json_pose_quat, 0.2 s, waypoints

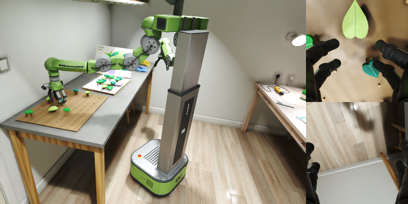R 410 -429 136, 0 0 -100, 97 24 0, 126, tips 18 -74 147, 18 74 147, -18 74 147, -18 -74 147. L 466 647 71, 0 -1 -100, 99 13 -1, 54, tips 18 35 146, 18 -35 146, -18 -35 146, -18 35 146. Base. Camera -708 1168 714, 53 -72 -45, -77 -63 10
{"right": {"position": [0.410, -0.429, 0.136], "rotation": [0.001, -0.618, -0.786, -0.002], "gripper": 0.126, "thumb": [0.018, -0.074, 0.147], "index": [0.018, 0.074, 0.147], "middle": [-0.018, 0.074, 0.147], "ring": [-0.018, -0.074, 0.147]}, "left": {"position": [0.466, 0.647, 0.071], "rotation": [0.000, 0.660, 0.751, -0.004], "gripper": 0.054, "thumb": [0.018, 0.035, 0.146], "index": [0.018, -0.035, 0.146], "middle": [-0.018, -0.035, 0.146], "ring": [-0.018, 0.035, 0.146]}, "base": [0.000, 0.000, 0.000]}

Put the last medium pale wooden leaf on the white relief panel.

{"right": {"position": [0.410, -0.428, 0.136]}, "left": {"position": [0.461, 0.666, 0.066], "rotation": [-0.001, 0.654, 0.757, 0.001]}}
